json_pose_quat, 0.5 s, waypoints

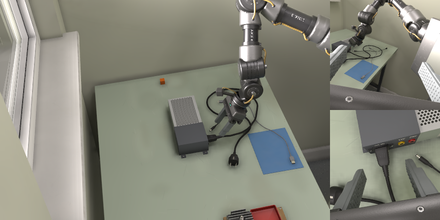R 363 -615 84, 35 -42 -84, -76 -65 0, 61. L 434 34 406, -44 -90 -7, -90 44 -3, 110. Camera 1554 25 1411, -59 -44 -67, -53 84 -9
{"right": {"position": [0.363, -0.615, 0.084], "rotation": [0.120, 0.870, -0.403, 0.258], "gripper": 0.061}, "left": {"position": [0.434, 0.034, 0.406], "rotation": [0.573, 0.378, -0.626, 0.370], "gripper": 0.110}}

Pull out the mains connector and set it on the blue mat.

{"right": {"position": [0.371, -0.621, 0.071], "rotation": [0.119, 0.872, -0.399, 0.260], "gripper": 0.055}, "left": {"position": [0.433, 0.035, 0.406]}}
